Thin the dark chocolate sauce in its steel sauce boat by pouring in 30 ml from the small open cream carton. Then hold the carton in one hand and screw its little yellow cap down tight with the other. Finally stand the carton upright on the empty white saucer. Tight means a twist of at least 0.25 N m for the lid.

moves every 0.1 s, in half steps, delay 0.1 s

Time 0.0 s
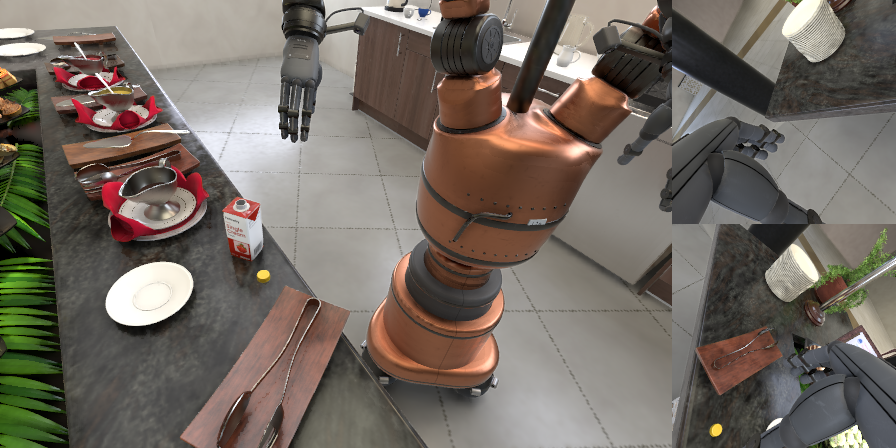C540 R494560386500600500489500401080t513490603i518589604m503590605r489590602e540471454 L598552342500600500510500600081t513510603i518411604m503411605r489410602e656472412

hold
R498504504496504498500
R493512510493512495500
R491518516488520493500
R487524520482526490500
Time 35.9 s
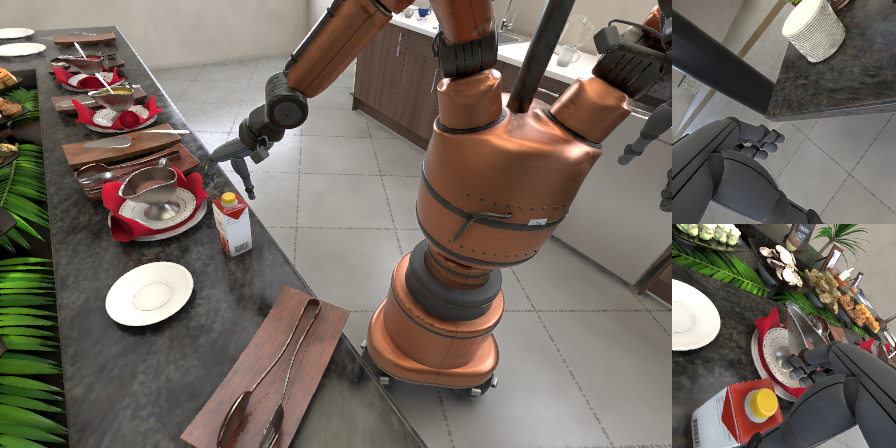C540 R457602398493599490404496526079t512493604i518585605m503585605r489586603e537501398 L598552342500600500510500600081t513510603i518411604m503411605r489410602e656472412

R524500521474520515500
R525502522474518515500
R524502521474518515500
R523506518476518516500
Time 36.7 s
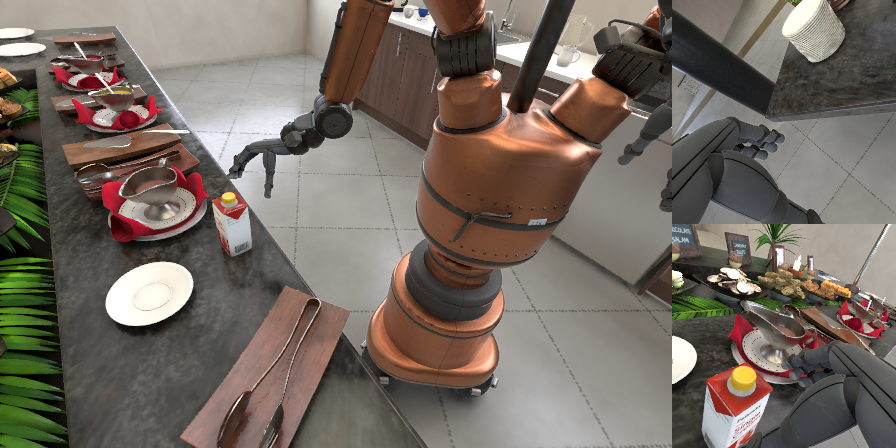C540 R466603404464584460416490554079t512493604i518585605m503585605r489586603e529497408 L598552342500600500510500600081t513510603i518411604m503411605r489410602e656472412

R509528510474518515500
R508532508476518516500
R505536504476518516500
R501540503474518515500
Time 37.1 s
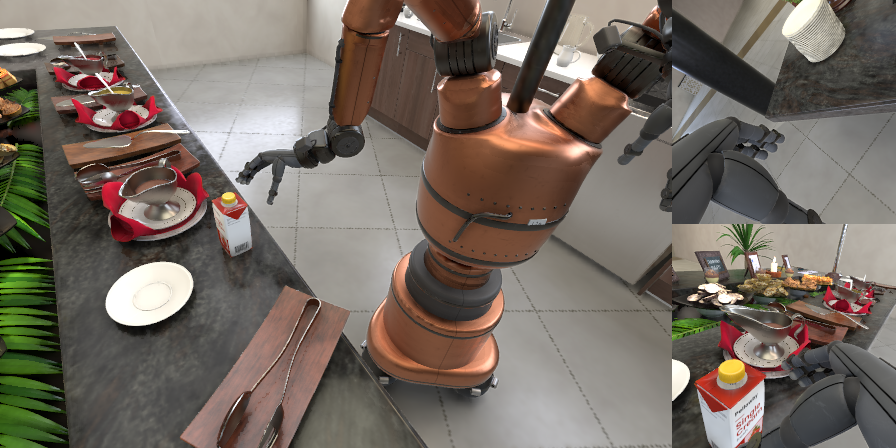C540 R468608406449571451425493566079t512493604i518585605m503585605r489586603e524506404 L598552342500600500510500600081t513510603i518411604m503411605r489410602e656472412

R501540503475516513500
R501536503479516513500
R500528500483512510500
R500520500488508508500
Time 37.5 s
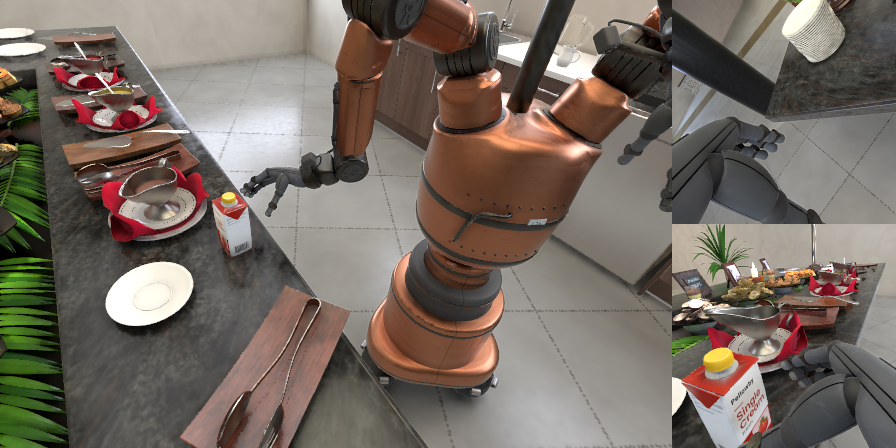C540 R467616407436556447435498576079t512493604i518585605m503585605r489586603e521520400 L598552342500600500510500600081t513510603i518411604m503411605r489410602e656472412

R500510500494504504500
hold
hold
R498500499t500501500i500499500m500499500
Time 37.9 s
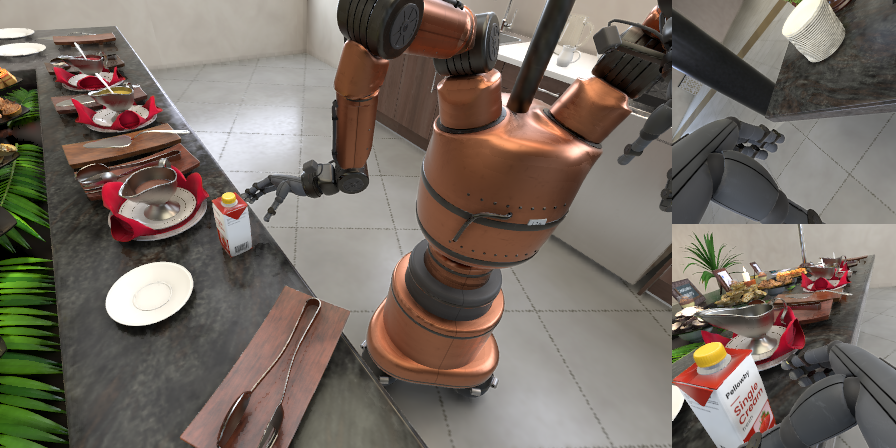C540 R467619406432550446438500578079t512493604i518585605m503585605r489586603e520524399 L598552342500600500510500600081t513510603i518411604m503411605r489410602e656472412

R487512490t500504501i500498500m500498500r500498500
R475524478t500509502i500496501m500497501
R465530470t500501500i500499500m500499500
R462530468500498500500
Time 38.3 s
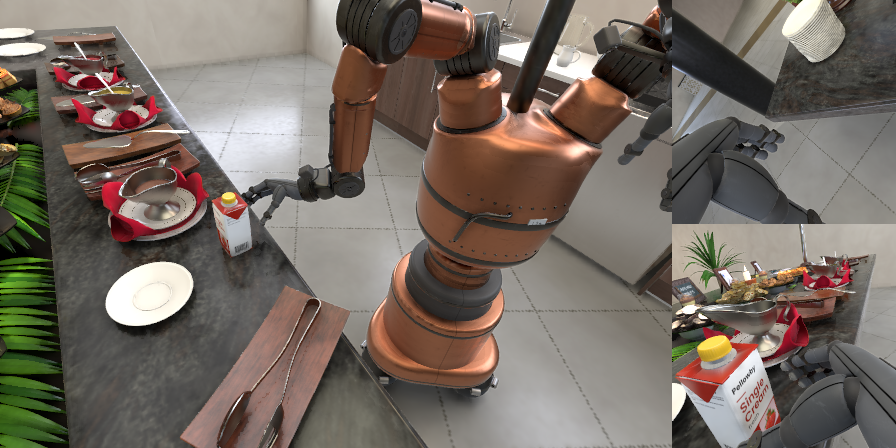C540 R464621404432550446438500578074t512497605i518583606m503583605r489585602e519527398 L598552342500600500510500600081t513510603i518411604m503411605r489410602e656472412

R466526472t500496499
R474520480
R485510489
hold
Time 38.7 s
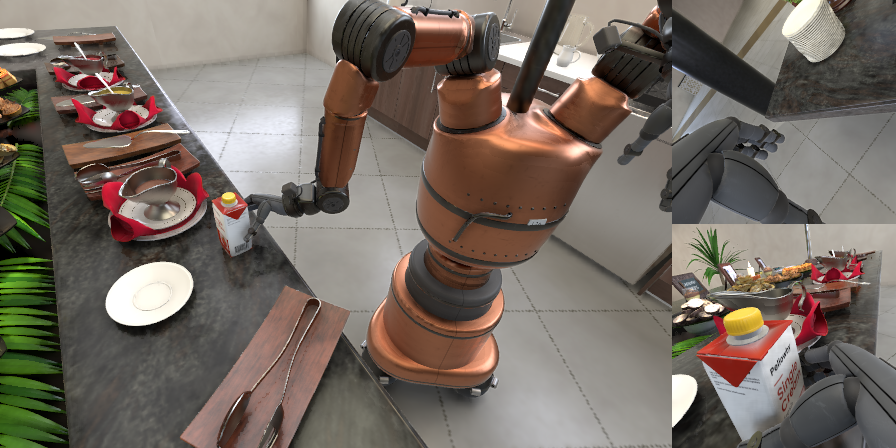C540 R457627398433550446437500578075t512495605i518583605m503583605r489584602e518533398 L598552342500600500510500600081t513510603i518411604m503411605r489410602e656472412

hold
hold
R498500499t500505500i500495500m500495500r500496500
R496500498500498500500
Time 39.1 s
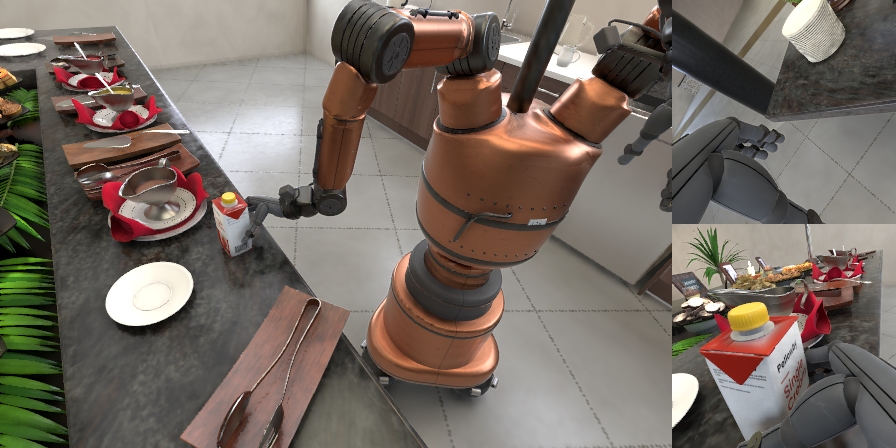C540 R456627398433550446437500578075t512495605i518583605m503583605r489584602e518533398 L598552342500600500510500600081t513510603i518411604m503411605r489410602e656472412

Rm500494500r500496500
Rt500504500i500496500m500495500r500496500
Rt500504500i500496500m500495500r500496500
Rt500504500i500496500m500495500r500496500
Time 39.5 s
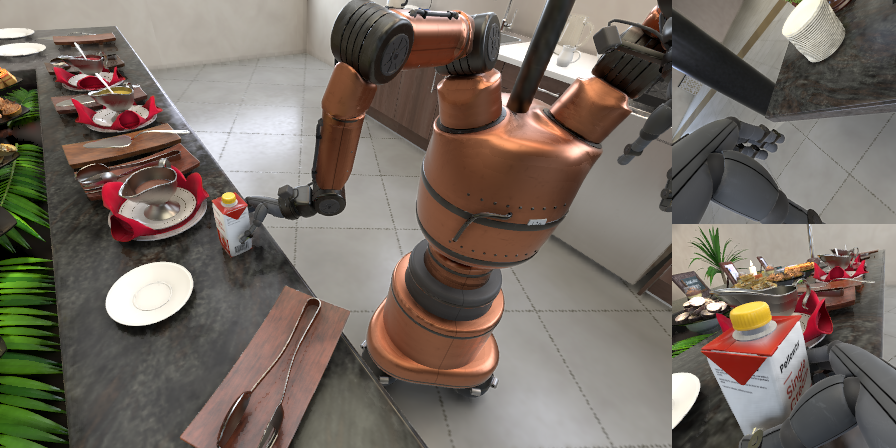C540 R456627397433550445436500577064t512500605i518578605m503577605r489579602e518533398 L598552342500600500510500600081t513510603i518411604m503411605r489410602e656472412

Rt500504500i500496500m500495500r500496500
Rt500504500i500496500m501500500r500496500
Rt500504500i500496500m500501500r500496500
Rt500504500i500495500r500496500
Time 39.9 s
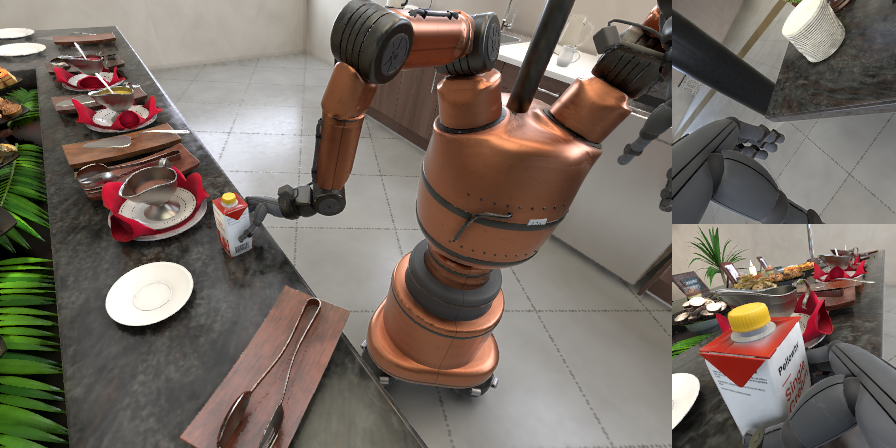C540 R456627398433550445437500577055t512505605i518573605m503573605r489574602e518533398 L598552342500600500510500600081t513510603i518411604m503411605r489410602e656472412

Rt500501500i500499500m500499500r500494500
Rt500505500i500497500m500497500
Rt501510500i500495500m500496500r500499500
Rt501512500i500494500
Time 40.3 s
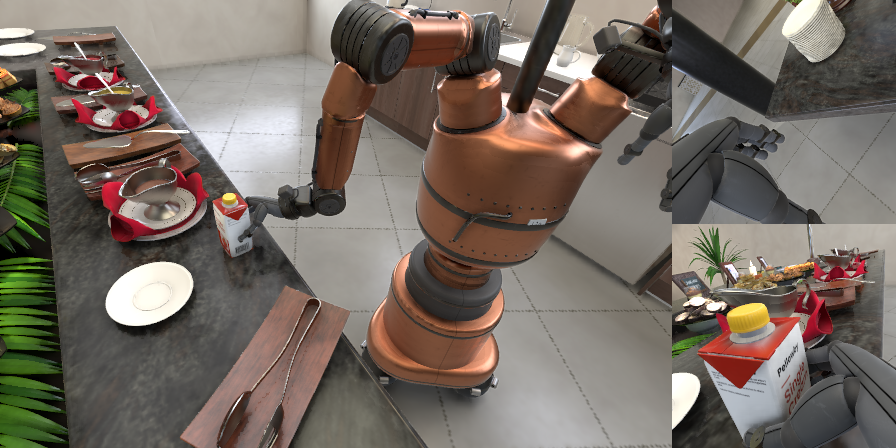C540 R456627397433550445436500577054t513506605i518572605m503573605r489570603e518533398 L598552342500600500510500600081t513510603i518411604m503411605r489410602e656472412

Rt501513499i500494500m500497500r500499500
Rt500512499m500497500
Ri500493500
hold
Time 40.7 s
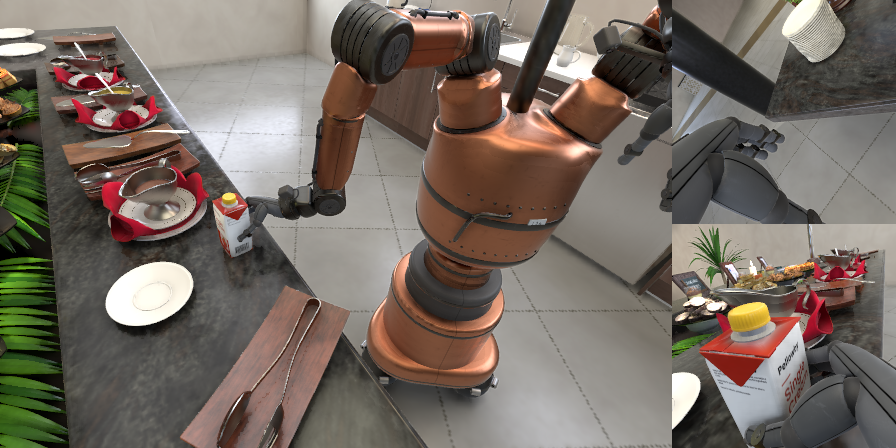C540 R456627397433550445436500577051t513508605i518571606m503572605r489571603e518533398 L598552342500600500510500600081t513510603i518411604m503411605r489410602e656472412

R500484500500496500500 Lt500489501i500511501m500512500r500512500
R499458502500490500500 Li500512501
R499428502499482502500 Lt500487501i500513501m500512500r500511500
R502404501500474500500 Lt500489500i500511500m500512500r500511500
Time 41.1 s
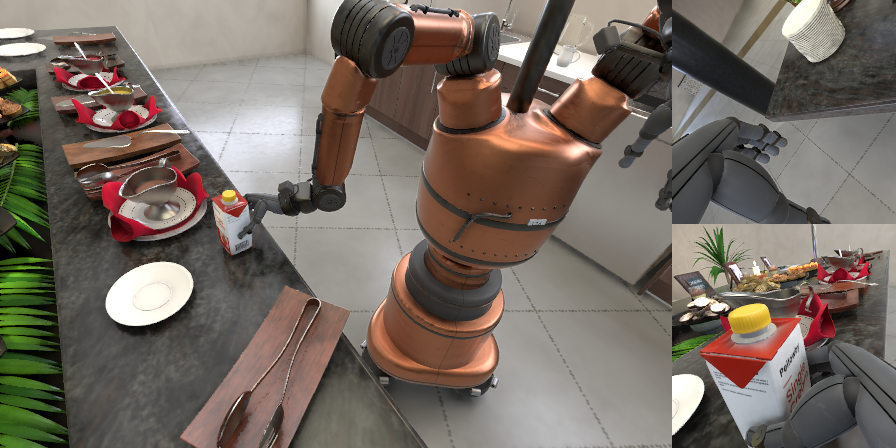C540 R456624397435551443434500575051t512508605i518571606m503571605r489571603e518530399 L598552342500600500510500600070t513502605i518420606m503419605r490419602e656472412

R515402496500468500500 Lt500496500i500502500m500502500r500506500
R535420485500464500500e516422529 Lt501482499i500509500m500505500r500506500
R558446473500462500500 Lt500496500i500503500m500504500r500504500
R572468464500462500500
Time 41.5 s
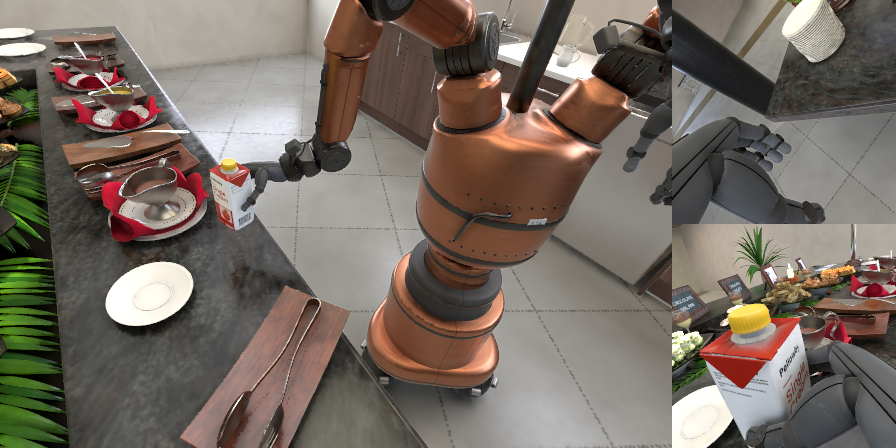C540 R460605396449551430419500559051t512508605i518571606m503571605r489571603e520511405 L598552342500600500510500600052t513492605i518428606m503427605r490428602e656472412

R583486460500462500500 Lt500491498i500506499m500505499
R591500457500462500500 Lt500502500i500500499m500501500
R595506456500462500500 Li500499500
R599508453500460500500t502511499
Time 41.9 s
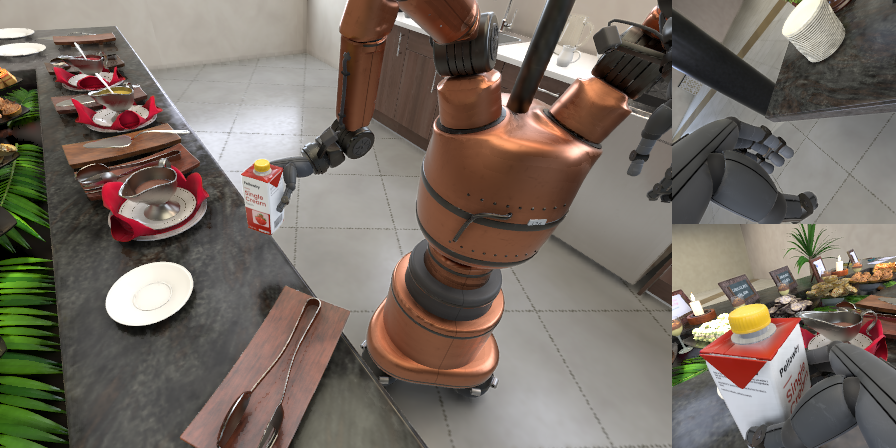C540 R478602387471551419406500534051t512508605i518571606m503571605r489571603e523507405 L598552342500600500510500600037t513483604i518435605m504432605r490431602e656472412

R597508453500462500500e522514468
R595508452499462497500e528514466
R597508453501462498500e528512471
R596508454500462500500e525512474
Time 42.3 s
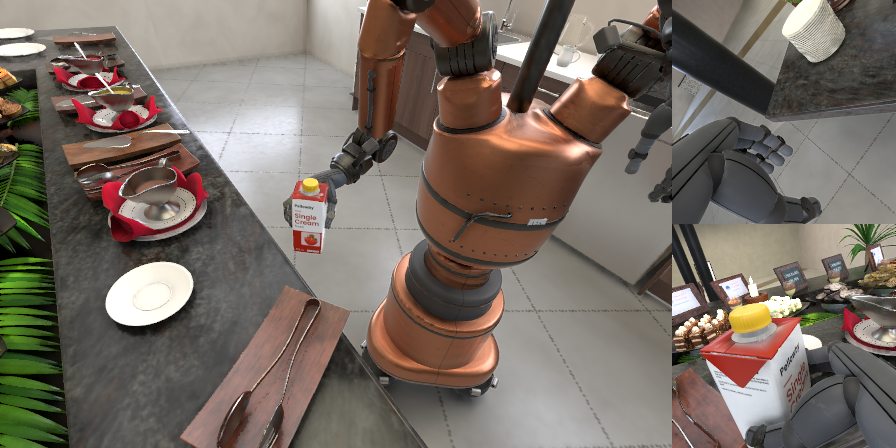C540 R499604376495551414400501506051t512508604i518571606m503571605r489571603e527510399 L598552342500600500510500600045t513489605i518432606m503432605r490431602e656472412

R597506453500462500500e529512473
R598506451500462500500e534508471
R595506452500462500500e535508474
R595508452501460498500e536506477
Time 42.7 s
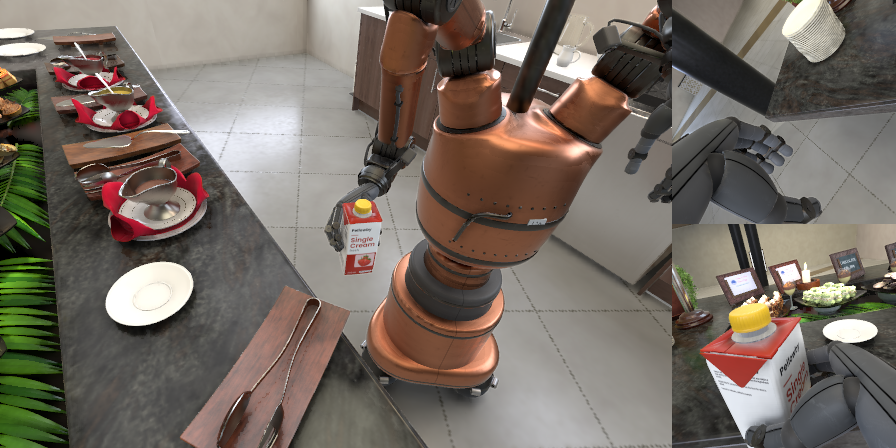C540 R521606366519551416402501478051t512508604i518571606m503571605r489571603e534512393 L598552342500600500510500600045t513489605i518432606m503432605r490431602e656472412

R596508450501460498500e541504476 L499506497500496500500
R595506452500462500500e543502477 L499516493500488500500
R596506450500462500500e544502480 L497530488500480500500
R598508451501462498500e542502483 L495542482500472500500
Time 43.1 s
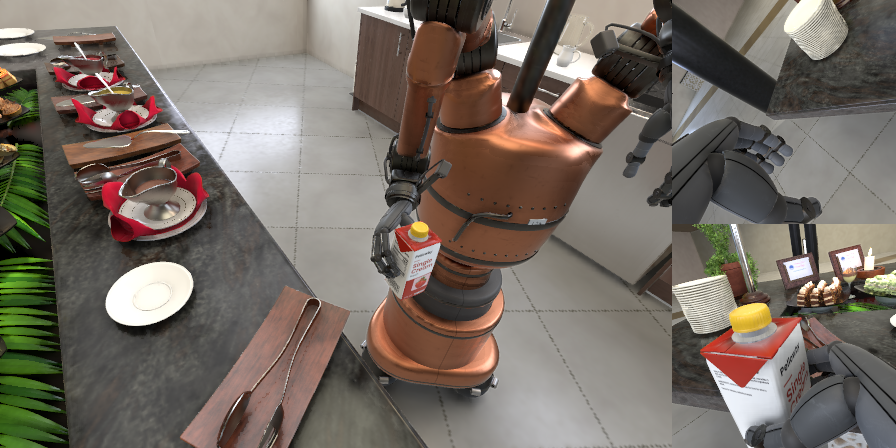C540 R542607356542552426413501451051t512508604i518571606m503571605r489571603e543513388 L598553341500600500506500600045t513489605i518432606m503432605r490431602e654473411

R596508450500462500500e544502484 L492548479500468500500
R596506450500462500500e544500484 L492550477500466500500
R596506450500462500500e543500486 L492550479498464499500
R597506448501462498500e542504488 L492552479498464499500
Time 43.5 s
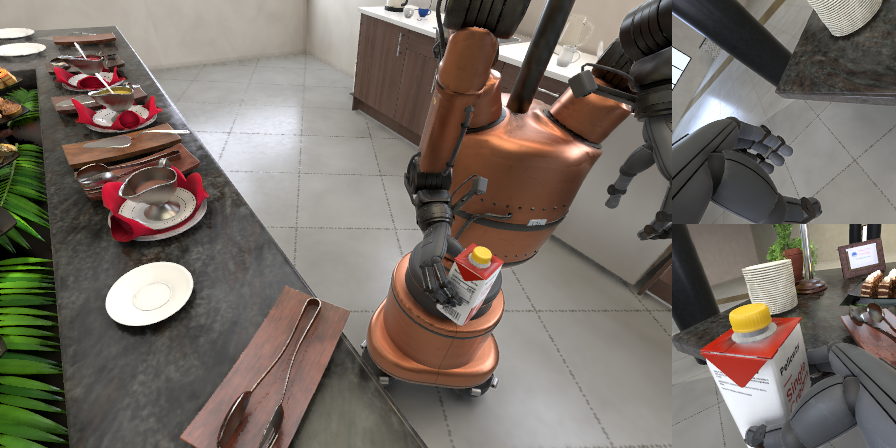C540 R564609345562551441430502428051t512508604i518571606m503571605r489571603e552513384 L596563337500600500483500599045t513489605i518432606m503432605r490431602e644477405

R596506450501464498500 L492550479500466500500
R592504453500466500500 L494546480500468500500
R579504458500470500500 L496540483500474500500
R559504469500476500500 L497530488500480500500
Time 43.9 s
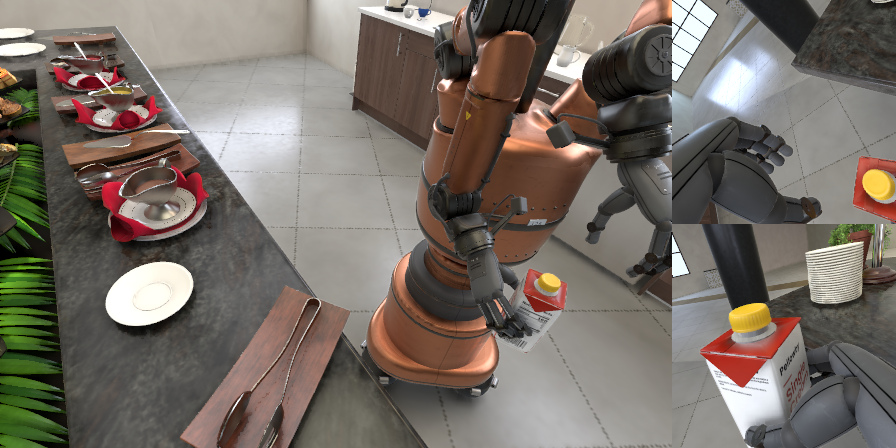C540 R585611335576551460452502412051t512508604i518571606m503571605r489571603e561515382 L595574332500600500459500591045t513489605i518432606m503432605r490431602e633485399

R538500482500484500500 L497518492500488500500
R516498494 L498508499500494500500
hold
hold
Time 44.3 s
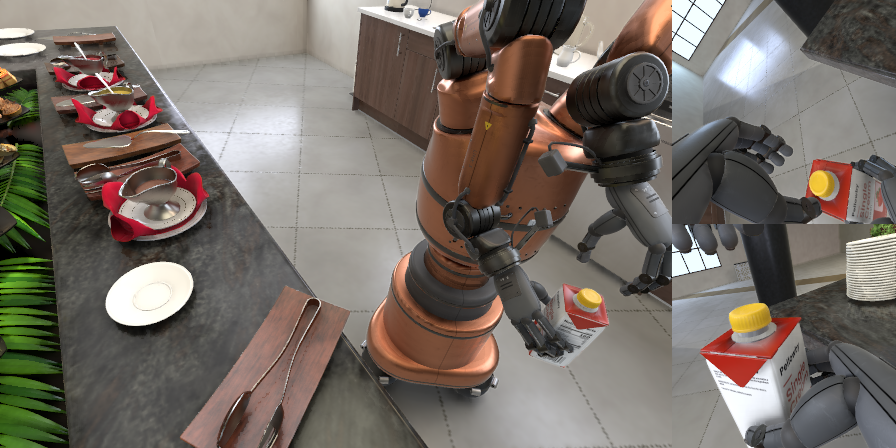C540 R594612330580551470464502407051t512508604i518571606m503571605r489571603e564516381 L594579330500600500449500586045t513489605i518432606m503432605r490431602e629490397

hold
hold
hold
hold
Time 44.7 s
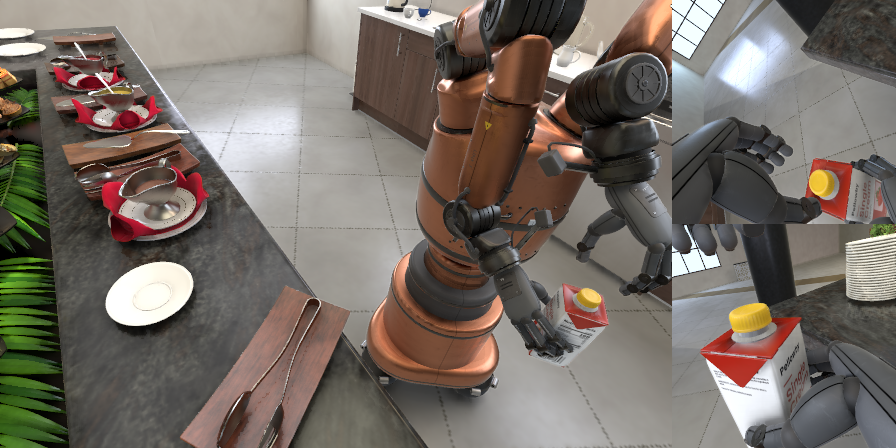C540 R594612330580551470463502407051t512508604i518571606m503571605r489571603e564516381 L594579330500600500449500586045t513489605i518432606m503432605r490431602e629490397

R500500500
hold
hold
hold
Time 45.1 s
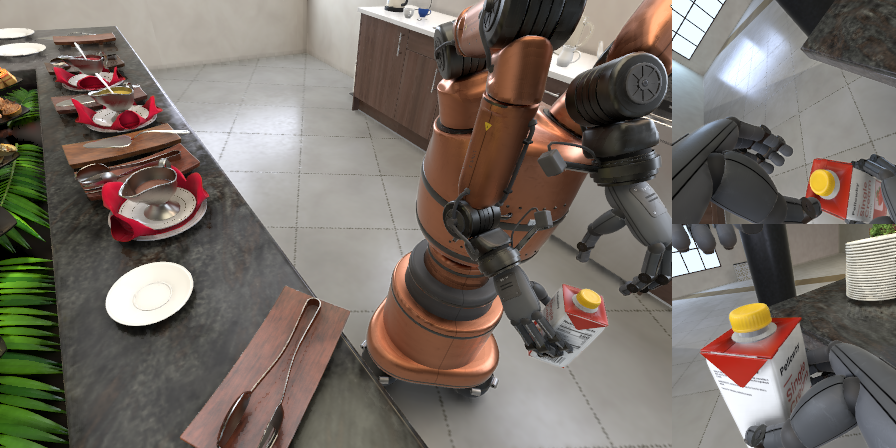C540 R594612330580551470463502407051t512508604i518571606m503571605r489571603e564516381 L594579330500600500449500586045t513489605i518432606m503432605r490431602e629490397

R499498502 L503524497t500496500i500502500m500501500r500503500
L505548493t501486498i500508499m500504499
L504554495t500494499i500503499m500502499r500502500
L503544499t500502500m500501500
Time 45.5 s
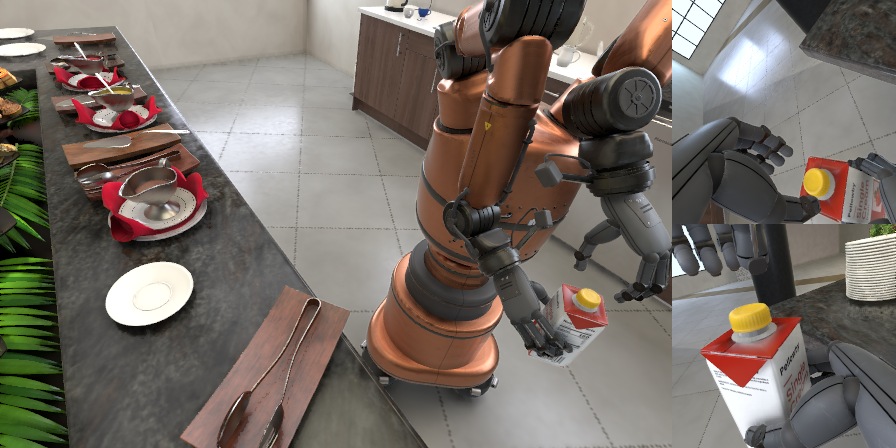C540 R594612331580551470463502407051t512508604i518571606m503571605r489571603e564516381 L595584330500600500449500586040t513486604i518434605m504433605r490433602e627492395

L501524503
L499506502i500498501
hold
hold
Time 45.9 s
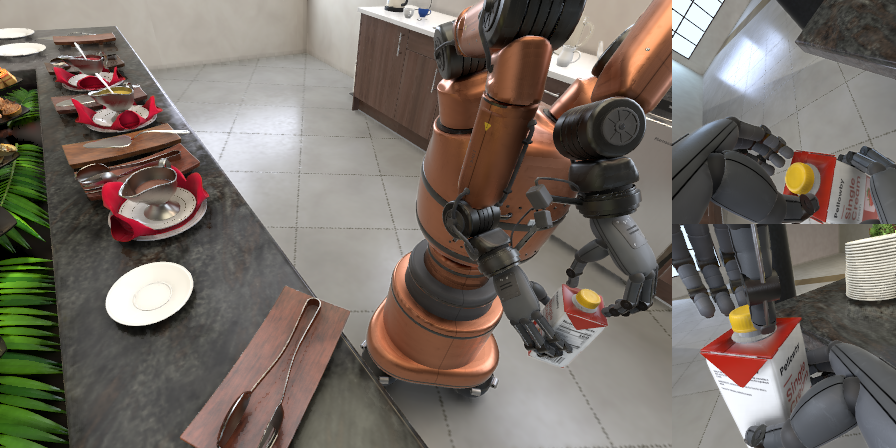C540 R594612330580551470463502407051t512508604i518571606m503571605r489571603e564516381 L595590329500600500449500586040t513487604i518435605m504434605r490434602e626495394

hold
hold
hold
hold
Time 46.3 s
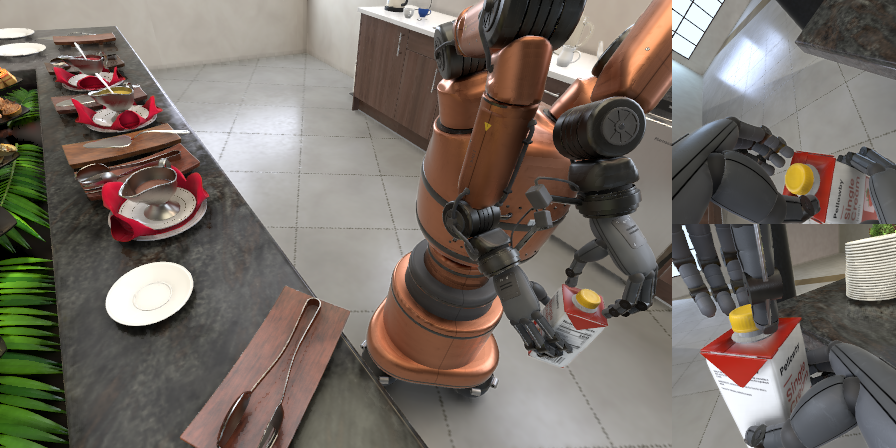C540 R594612330580551470463502407051t512508604i518571606m503571605r489571603e564516381 L595590329500600500449500586041t513487604i518434606m504434605r490434602e626495394

hold
L502502501t500495500i500506500m500505500r500505500
L502504501
Lt500495500i500506500m500505500r500505500
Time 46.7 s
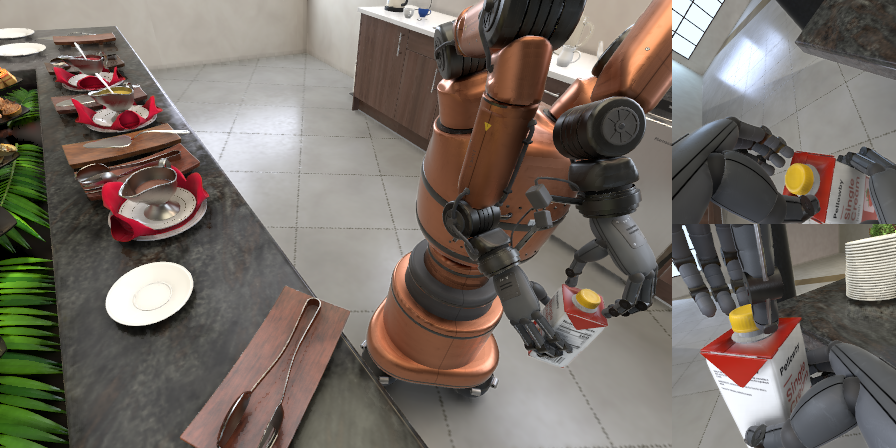C540 R594612330580551470463502407051t512508604i518571606m503571605r489571603e564516381 L595590329500600500449500586040t513487604i518435606m504434605r490434602e626495393

Lt500496500i500507500m500505500r500505500
L499500502t500496500i500507500m500505500r500506500
Ri499493499m500496499r501498499 Lt500496500i500507500m500505500r500505500
Lt499496500i500507500m500505500r500506500
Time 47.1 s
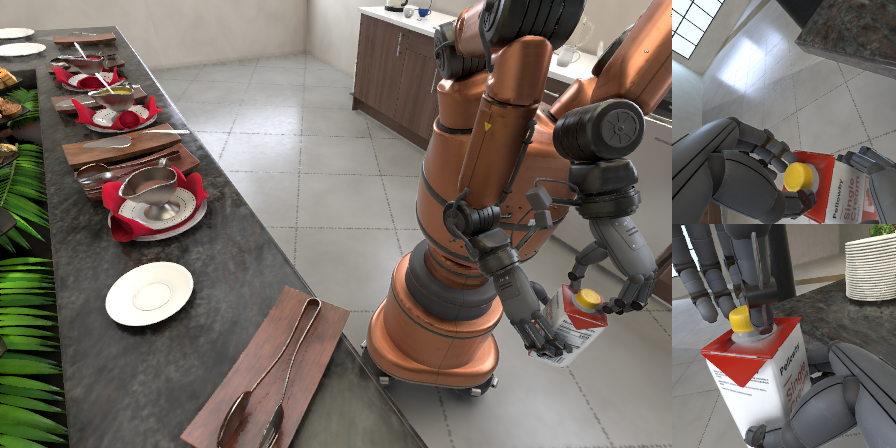C540 R594612330580551470463502407051t512508604i518571606m503571605r489571603e564516381 L595590329500600500449500586026t513481605i518443606m504441605r490441602e625495393

Lt499501500i500501499m500505500r500506500
Li500501499m500505500r500506500
Lm500505500r500506500
Lt501493499i500506499m500500499r500505500
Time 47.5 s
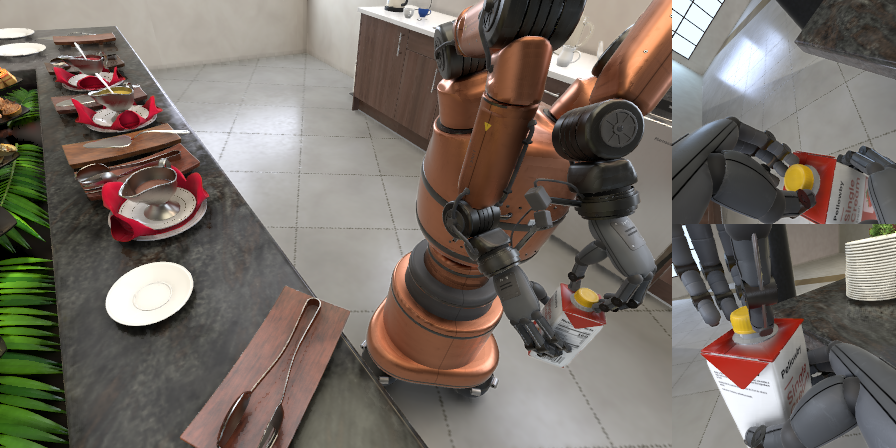C540 R594612330580551470463502407050t512507604i517570605m503571605r490571602e564516381 L595590329500600500449500586024t512482605i518445606m504446606r490448602e625495393

Lt501486497i500509498m500500499
L502500501500506500500t501488498i500507499
L500500500500534500500t501488498i499507498m500502499e512484507
L500498500500564500500i499509498m500503499
